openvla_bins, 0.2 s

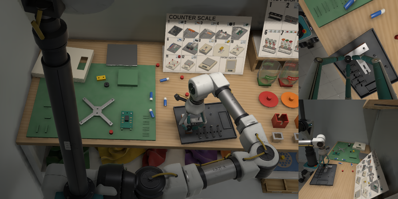R 182 119 1570, -5 59 81, 82 -45 37, 28, tips 0 -20 199, 18 10 199, -17 10 199. Base. Camera 2161, 5 -59 -81

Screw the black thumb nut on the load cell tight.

128 129 129 132 78 59 40 128 128 128 128 128 128 128 128 128 128 128 128
